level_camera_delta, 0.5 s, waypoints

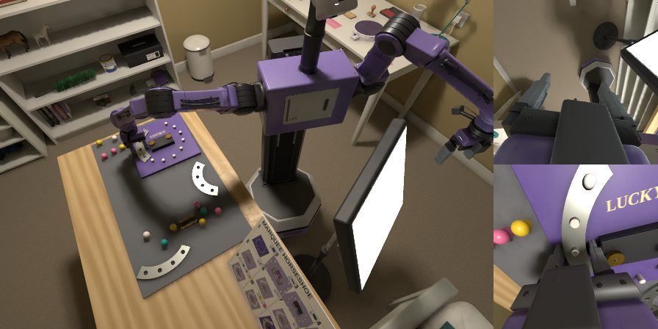R -533 1025 797, 0 100 0, 92 0 40, 49. L 658 754 531, 0 100 0, -98 0 -19, 94. Base. Camera 1060, -2 83 56, 100 3 0

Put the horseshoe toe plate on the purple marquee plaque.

R509449494500501500510 L500500500 B500500500
